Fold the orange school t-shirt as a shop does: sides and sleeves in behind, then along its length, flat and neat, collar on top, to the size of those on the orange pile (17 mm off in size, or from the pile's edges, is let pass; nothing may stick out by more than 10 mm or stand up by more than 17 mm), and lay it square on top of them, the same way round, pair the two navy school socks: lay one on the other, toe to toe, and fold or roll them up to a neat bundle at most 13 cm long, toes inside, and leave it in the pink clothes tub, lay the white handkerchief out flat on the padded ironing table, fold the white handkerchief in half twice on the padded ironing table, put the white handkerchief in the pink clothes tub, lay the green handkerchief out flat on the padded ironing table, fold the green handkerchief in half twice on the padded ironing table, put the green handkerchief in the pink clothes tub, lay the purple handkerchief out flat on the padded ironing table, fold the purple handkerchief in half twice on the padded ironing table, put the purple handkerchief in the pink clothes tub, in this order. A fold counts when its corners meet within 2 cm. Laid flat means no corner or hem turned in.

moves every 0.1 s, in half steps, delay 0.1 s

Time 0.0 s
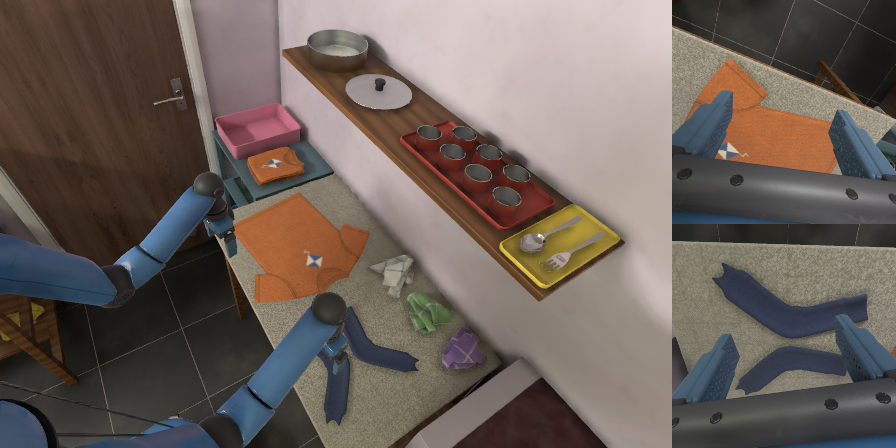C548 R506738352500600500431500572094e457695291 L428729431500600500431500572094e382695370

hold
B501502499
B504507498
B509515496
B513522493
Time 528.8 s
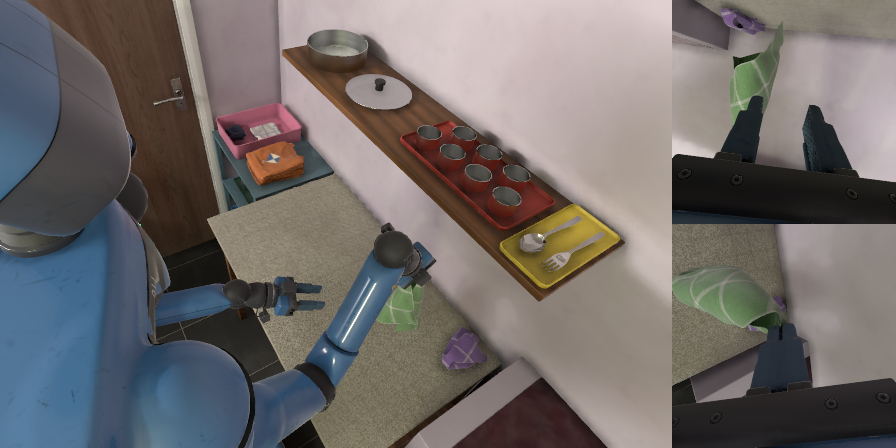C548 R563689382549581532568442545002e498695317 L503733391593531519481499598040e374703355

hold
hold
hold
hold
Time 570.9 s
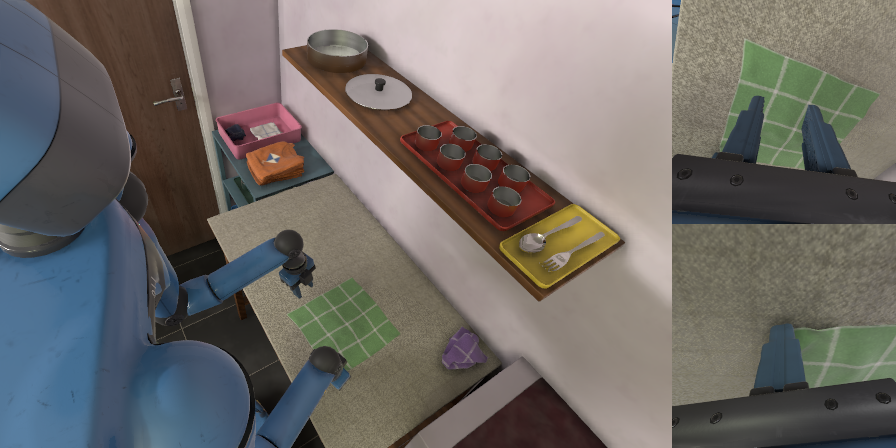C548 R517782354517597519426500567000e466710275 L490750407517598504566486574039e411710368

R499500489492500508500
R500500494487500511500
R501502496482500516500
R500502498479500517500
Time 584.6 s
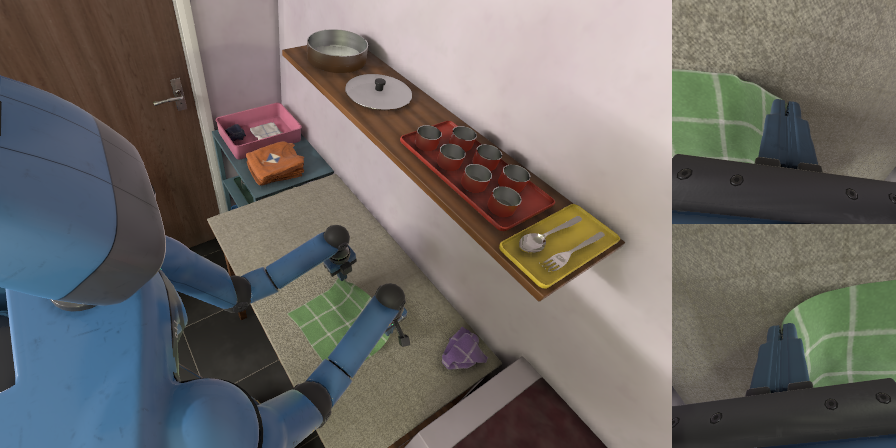C548 R554766384516598511418520446002e497723315 L520766431517598510582480554002e443728386

R453478465511500482500 L453480465513500483500
R453482467513500483500 L453482465511500482500
R458492471510500484500 L460492471510500484500
R463504474510500486500 L465504475510500486500
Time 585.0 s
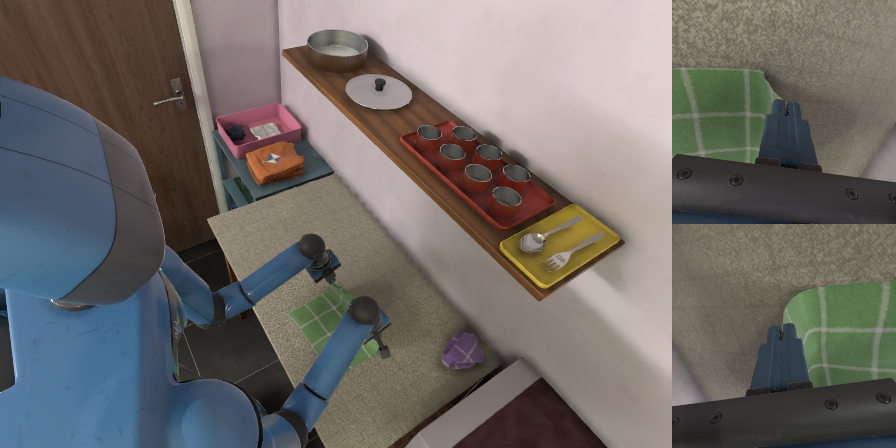C548 R543760376531593521423538449002e482733299 L509760423532593520577463551002e423735375

R467510477510500486500 L467508475510500486500
R467508477508500485500 L467508477510500486500
R467506477508500485500 L467508477510500486500
R465508475510500486500 L465510475508500485500
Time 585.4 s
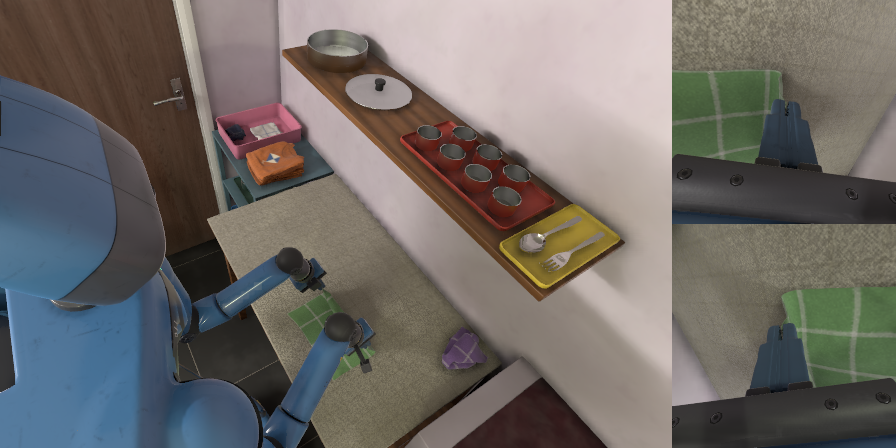C548 R536762371540588526427548452002e475735290 L502762418540588526573452549002e412737369

R465518475510500486500 L463518474508500485500
R463528474510500486500 L463526474510500484500
R463532474510500484500 L465530475510500484500
R465530477510500484500 L465530475510502486500
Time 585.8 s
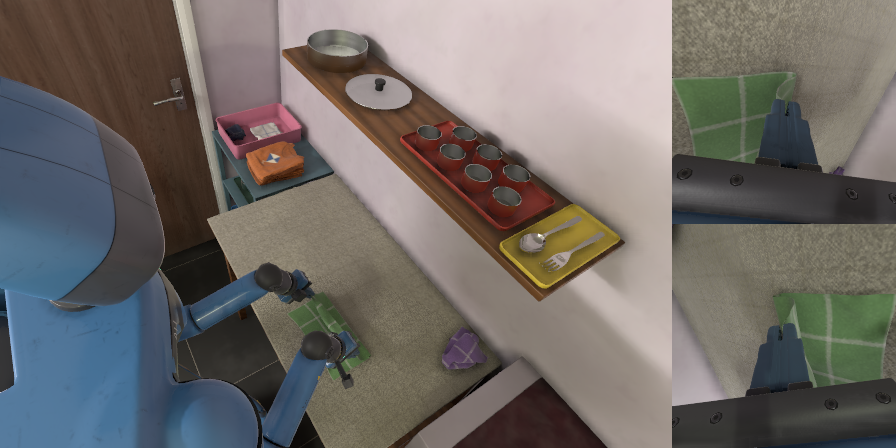C548 R528766366549581532432559456002e467737276 L494766413549581532567441545002e395735360

R472526481509500488500 L472528479509502488500
R481524487506500491500 L481524485507500489500
R484524490504500493500 L484522490504500493500
R486524490503500495500 L484524490504500493500
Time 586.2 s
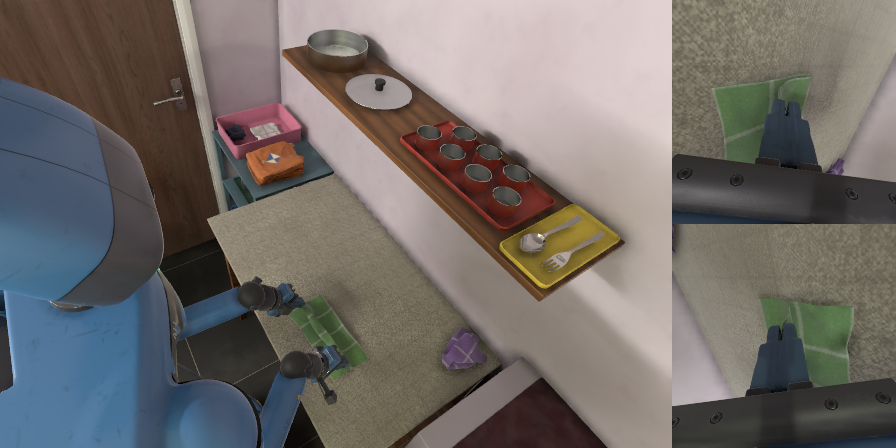C548 R522772361557573537439568460002e463736264 L488772408557573537561432540002e381732355

R488520491503500497500 L488522491503500495500
R491518494503500497500 L491518494
R491518494 L493516494500500498500
R493516494 L493516494
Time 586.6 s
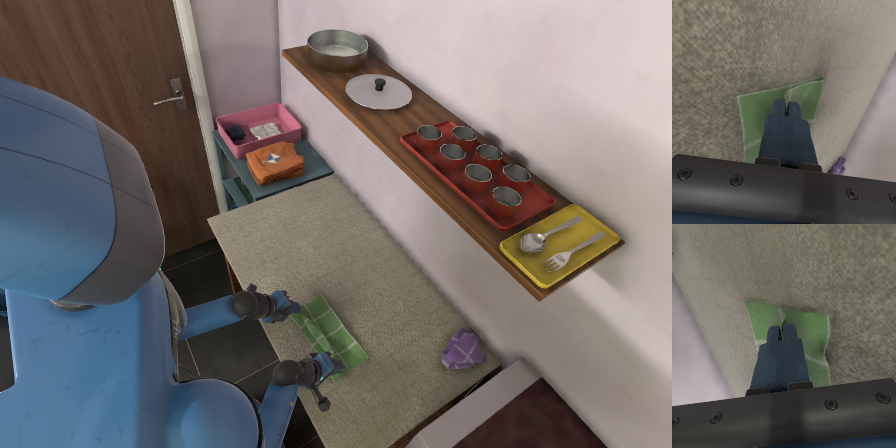C548 R519777359559570539441571462002e462735260 L485777406560571538559429539002e376730354

R497510497500500498500 L495510497
hold
hold
hold
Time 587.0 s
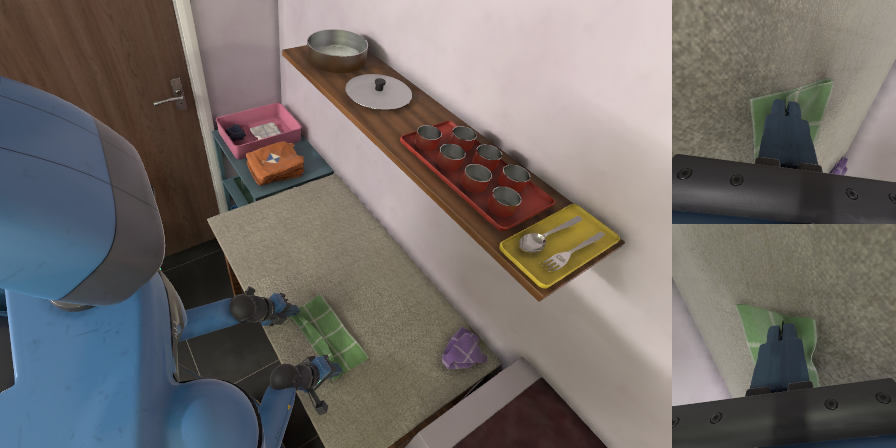C548 R518779359560569539442572462002e462735258 L484779405560570538558429539002e375729354

R500498500500500500510 L500498502502500500510
R500498500500500500514 L501498502502500500514
R502496500 L502498500
R500496500500500500506 L500496500500500498514
R495492497 L493492496
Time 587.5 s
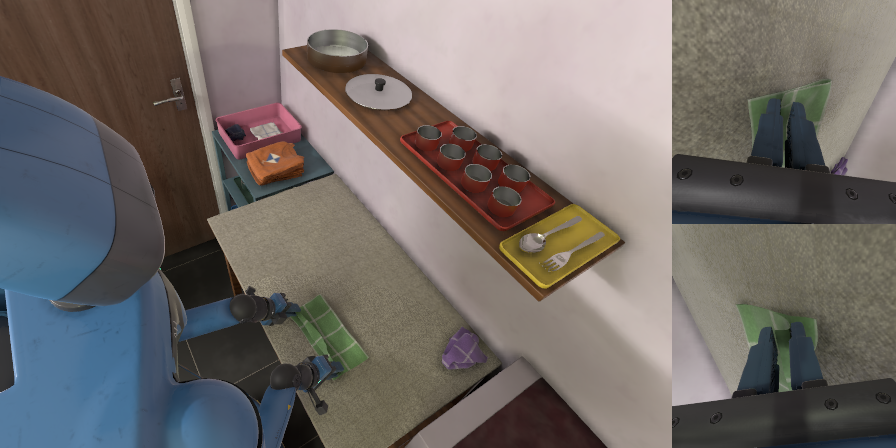C548 R518779359560569539442572462016e462735258 L485778406560570539559429538016e375729354

R487486493 L488486491
R484482490 L486482490
R486482490500500500503 L486482490
R488484491 L486484490
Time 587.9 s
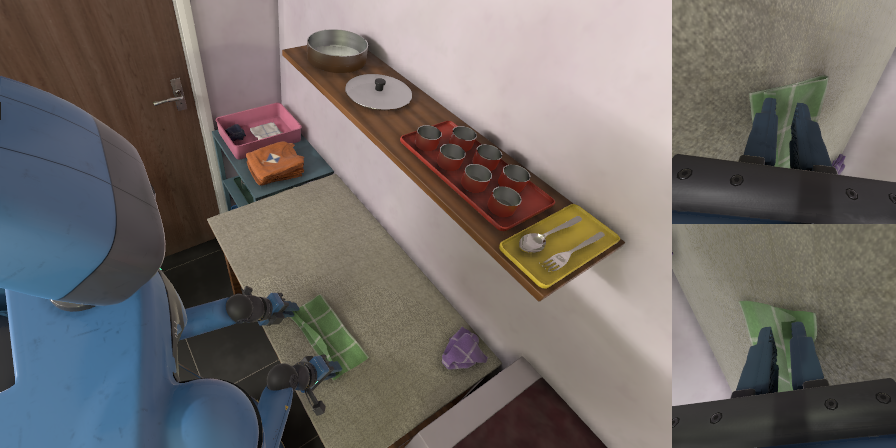C548 R516776357560570539442572462018e462734256 L482776404560569539558428538017e372728353

R488484491500500502496 L487484493497500503500
R497480497493500513500 L498480500490498514500
R507476504483500525492 L509476506483498525495
R514474510480500530500 L514474510482500531500
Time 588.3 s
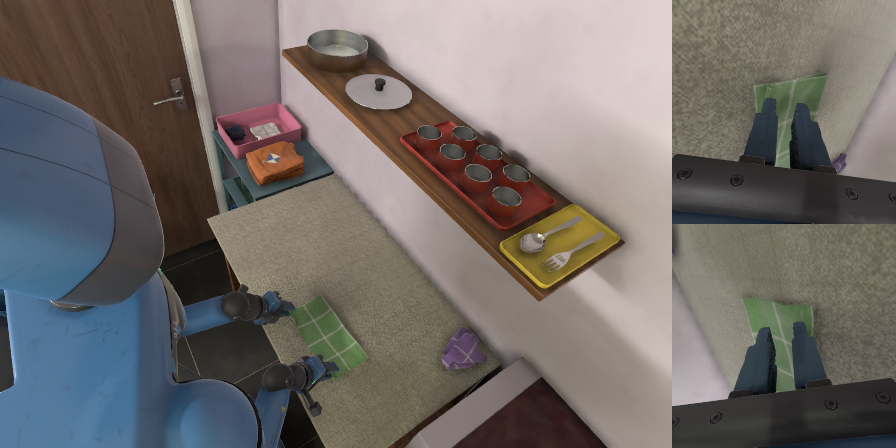C548 R514772356557573538439569460016e462734256 L480772403557573537561432541017e372728353

R514474512480500530496 L516474510480502530490
R517478515481500528500 L520478509481500528500
R521484516483500525493 L524484510483500525486
R521488516486500523500 L526488513486500523500
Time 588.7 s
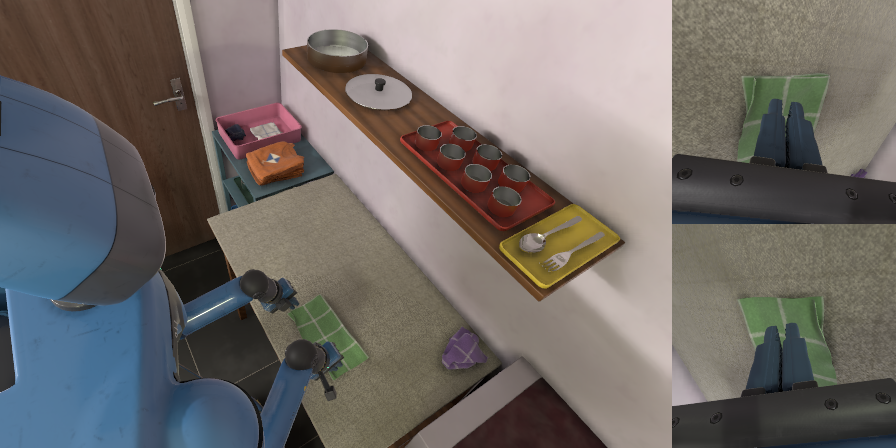C548 R517766358539588526426547452007e465736272 L484766405539588525574453549005e389734359

R519490515486500521500 L524488510486500521500
R512492509491500512500 L515492506490500514500
R505496503
hold
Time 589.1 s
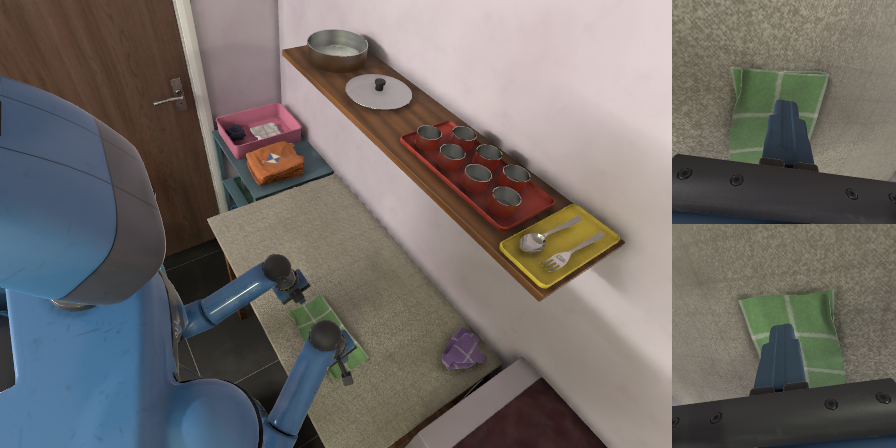C548 R521764361526595517421531448000e471736284 L488764407526595516579469552000e405737365

hold
hold
hold
R497530497496500509500 L498530500496500507500
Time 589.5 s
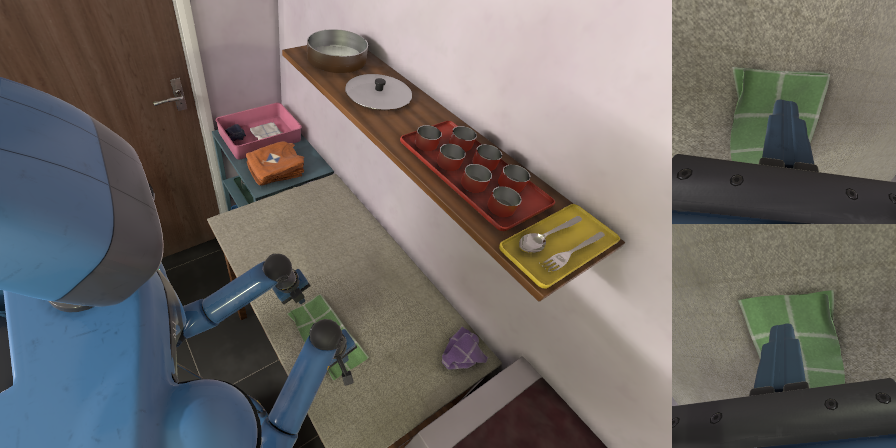C548 R521764361526595517421531448000e471736285 L488764407526595516579470552000e405737366

R494560492490500516500 L492560498490500514500
R494570490490500516500 L490568498490500516500
R492564492490500516500 L490562498490500516500
R492542492491500512500 L491542496491500512500
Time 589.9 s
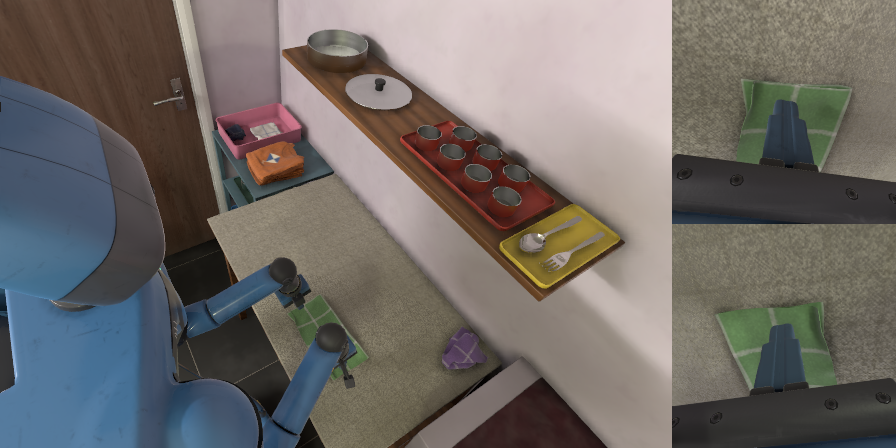C548 R520775360517598512418521446000e472736285 L487775407517598511582479554000e407737366

R491520494494500509500 L491520496494500509500
R489508493 L491508494497500505500
R487502493499500504500 L489504493499500504500
R487502493 L488502491499500504500
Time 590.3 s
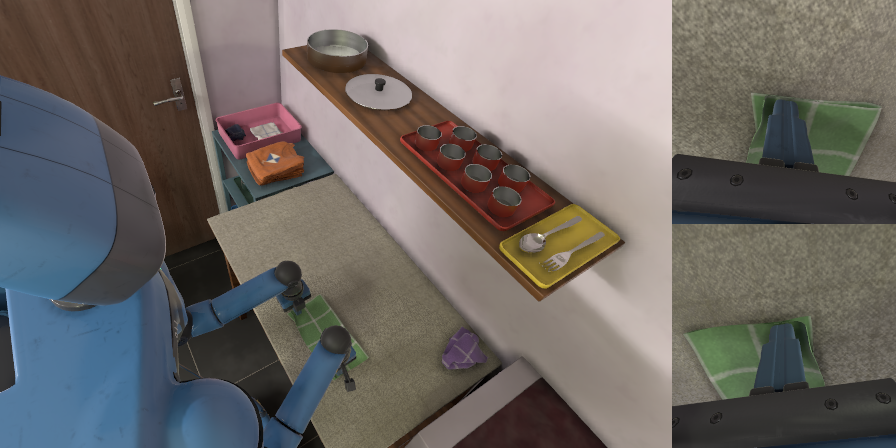C548 R518781358510599507417512446000e473736286 L485781406510599506583488555000e409737367

R488502491498500501500 L488502491
R488502491497500503500 L487502493498500501500
R489502493 L487502493
R493504496 L491502496500500502500
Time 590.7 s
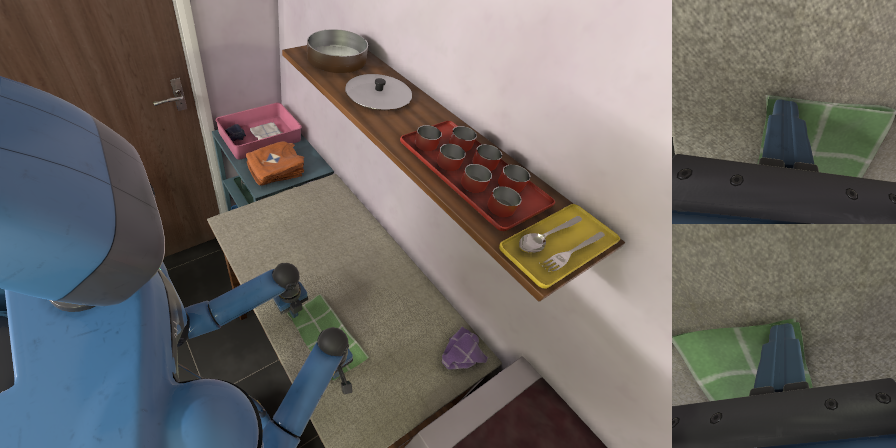C548 R515782356508600505417509445000e472736285 L482782404508600505583491555000e407737366

R495502497 L497502497
R497502497 L499502498
R498498500 L499498498
R501482502503500495500 L502482500503500495500
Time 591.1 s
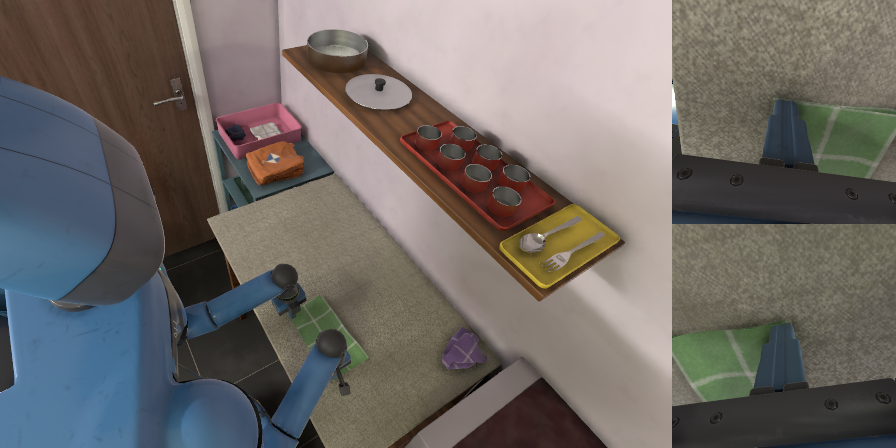C548 R514782356507600505417509445000e471736284 L481782403507600504583492555000e406737366

R507464506506502491500 L507464506506498491500
R511458513508514492500 L514456512505494489500
R511458521510524494500 L520454518503488488500
R513460524510528494500 L522452520502486490500
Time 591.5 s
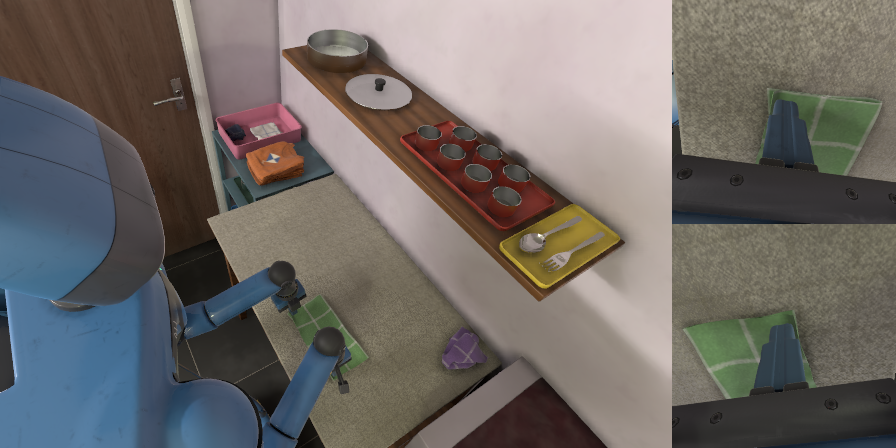C548 R516776357512599509415515450000e471736284 L483776404513599508581485556000e405737365

R513462524510530494500 L521452522504486491500
R513460524512530495500 L521454522504486491500
R511462521510526494500 L520456519502486490500
R507476514505516497500 L512472511
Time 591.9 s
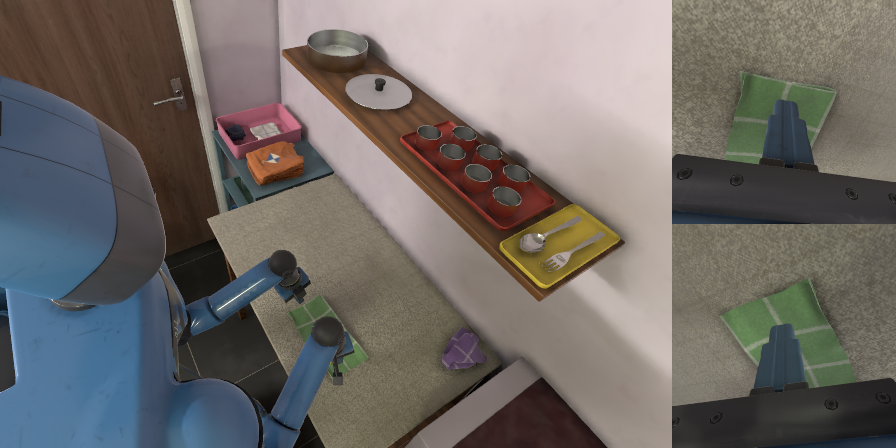C548 R518767363519597513407522472000e473736287 L487765409519597512573477564000e410737367

L503490503500498498500
hold
hold
R491500512501514502510 L490496516499494496510
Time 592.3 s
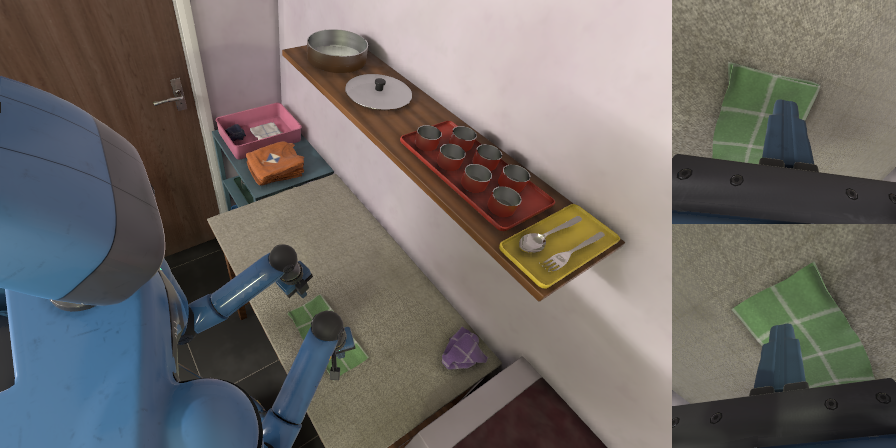C548 R519764364521597514405524479000e473735289 L489761410522597514570475567000e411737368

R483502527505526505512 L479490534496488493512
R479502534504530507500 L475486541494488490500
R479502534502530507518 L477486542494488490518
R481500532502530507500 L477488542496488491500
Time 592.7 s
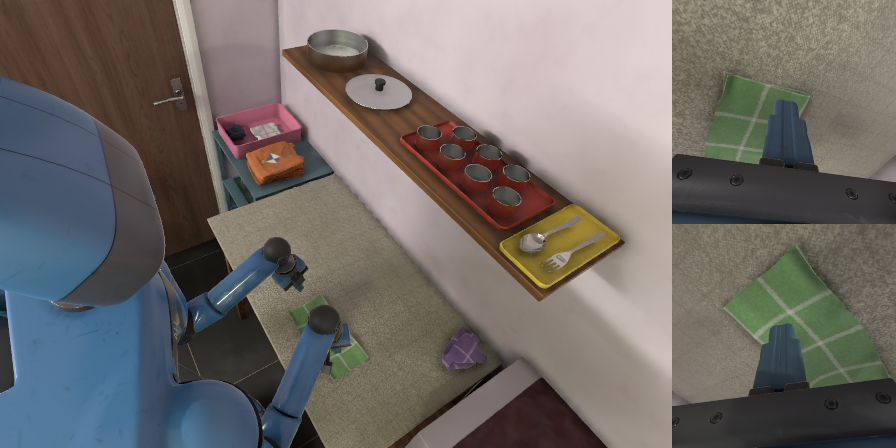C548 R516765369520597513402521495006e474735293 L485760416526596513564473572000e410737368

R481500532504532509506 L476488539496488491513
R480502532504532509500 L476488539496488491500
R480502532504530507506 L476486539496488493506
R480502532504530507500 L477486542496488493500
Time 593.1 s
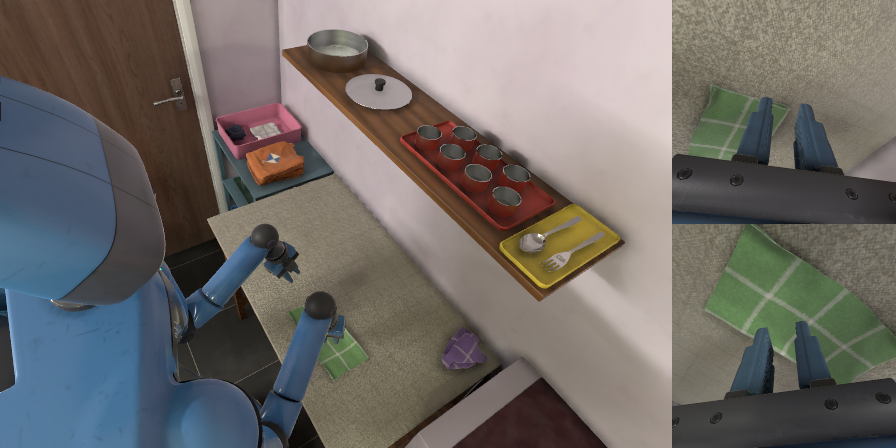C548 R512765377517598510403515519024e476733299 L480757425531594512555472578024e410737368

R479502534504530507504 L478488540494488490504
R476506537502530507500 L484492531492488492500
R473510541502530507505 L490496522491488494504
R473512543503530505500 L491498518491488494500
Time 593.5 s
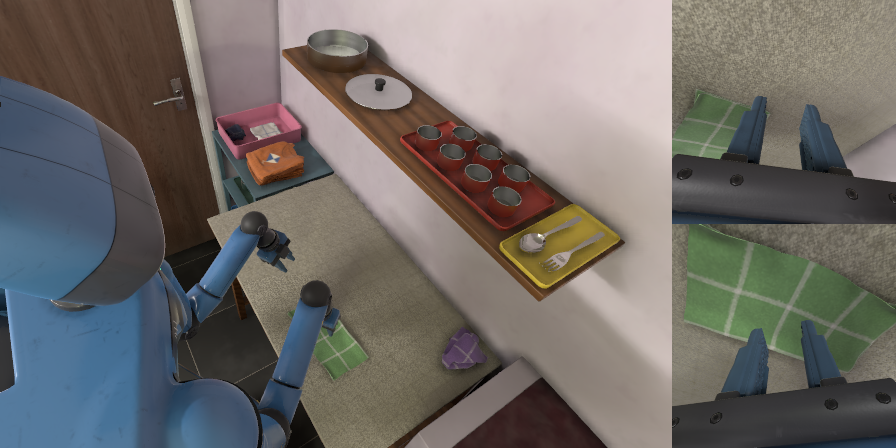C548 R507766384514599509410509542034e476731306 L475754434537592510546473585034e411736371

R473512543501530504504 L491498518491490494504
R473512543503530505500 L493498519489490493500
R472512545503530505504 L493498519489488493504
R473512543502532507500 L493496519491488494500
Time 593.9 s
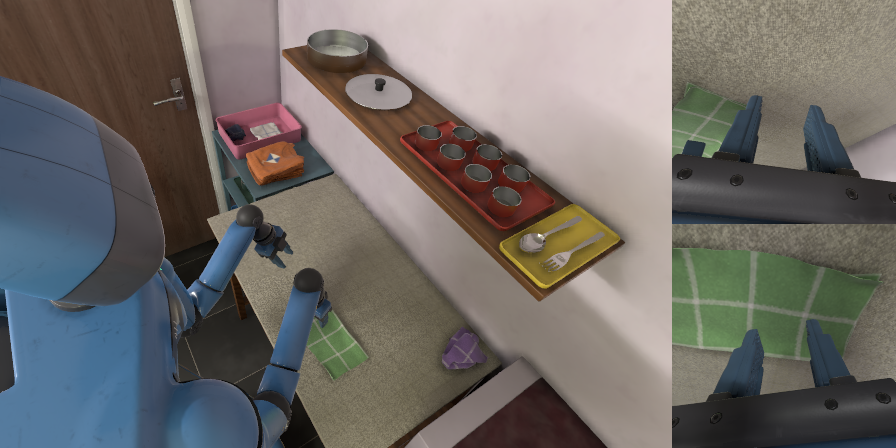C548 R500769395512599507424505565047e476727316 L473754438541591506536478591046e413736374

R473512543502530507505 L493496519492488492504
R473512543503530505500 L493498519490490491500
R473510541503528505500 L494498517489490493500
R483506525501518504500 L495498511
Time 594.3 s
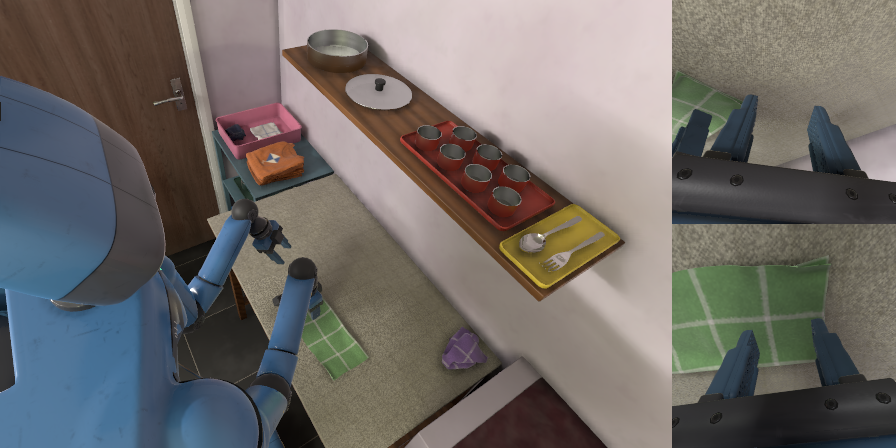C548 R495772404510599506439501579052e475724322 L472754442546589503528482594050e413736376

hold
hold
hold
hold
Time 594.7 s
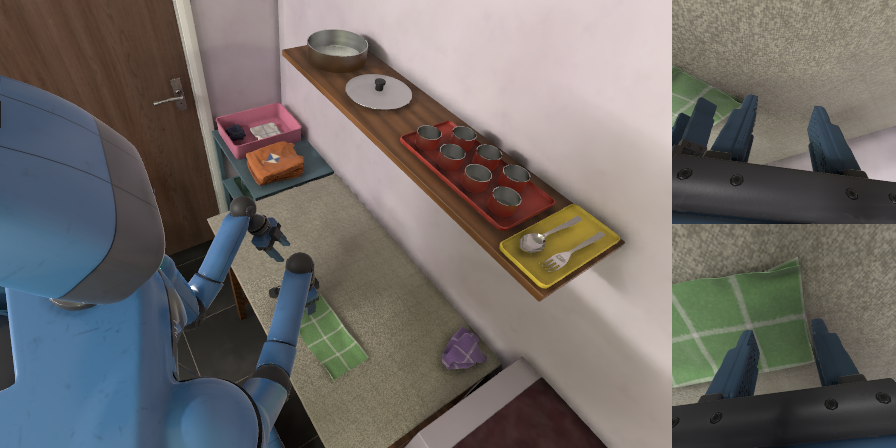C548 R492773407509599505446500584052e475722325 L471753444547588502525484596050e413736377

R498514501497500503500
R493528504494500509500
R491530504491500510500
R493526502491500510500
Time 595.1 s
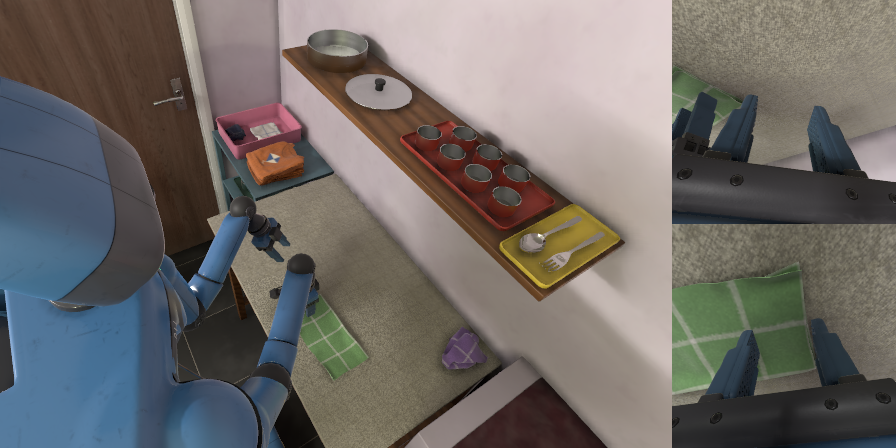C548 R492776407505600503446500584052e475721327 L471753444547588502525484596050e413736377

R496522501
R500516500
R500516498
R500514498500500500495
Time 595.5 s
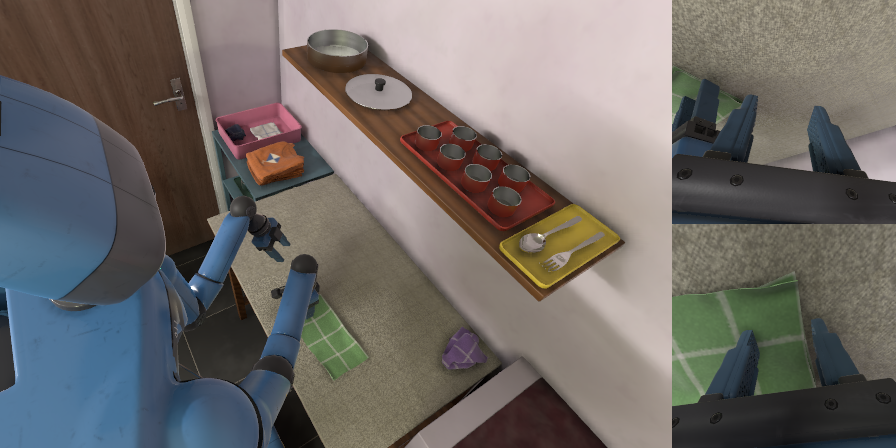C548 R491781408501600499446501584052e476719330 L472753444547588502525484596050e413736377

R500508498
R503502497500500500490
R503502495
R503502497500500500493
